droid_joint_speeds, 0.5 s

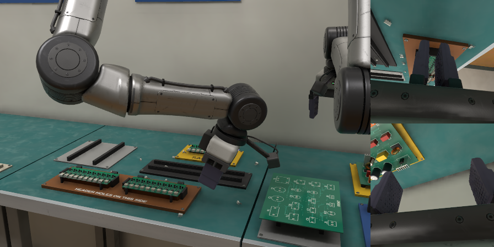R joints -31 4 -3 138 -1 -99 20, 214 -239 953, 13 -4 -99, 26 97 0, 94. L joints -37 3 -60 103 -41 -100 149, -29 8 854, 0 37 -93, -100 2 1, 12. Torso joints 540. Base. Camera -724 -172 1186, 91 31 -28, 32 -95 0

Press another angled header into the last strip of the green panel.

[0.00, 0.00, 0.00, 0.00, 0.00, 0.00, 0.00, 0.00, 0.17, -0.29, 0.03, -0.45, 0.17, -0.10, 0.59, 0.87, 0.001, 0.000, 0.000, 0.000]
